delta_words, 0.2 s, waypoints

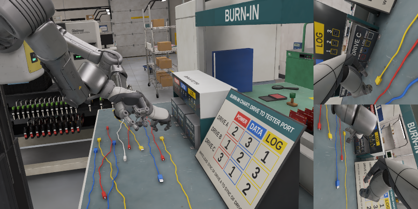R -79 315 860, 41 82 -40, 70 0 71, 12, tips 15 31 134, 16 70 136, 7 47 81, -11 44 71. L -14 465 1193, -7 81 59, -99 0 -11, 15, tips 15 -29 134, 17 -73 135, 7 -47 80, -11 -43 71. Base. Camera 523, -2 28 96, 100 7 0

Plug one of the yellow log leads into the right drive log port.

R away 2 close 1t500500500i500501500m500500499r500500500 L away 2 close 1t500500500i500500501m500500500r500499500 B500500500
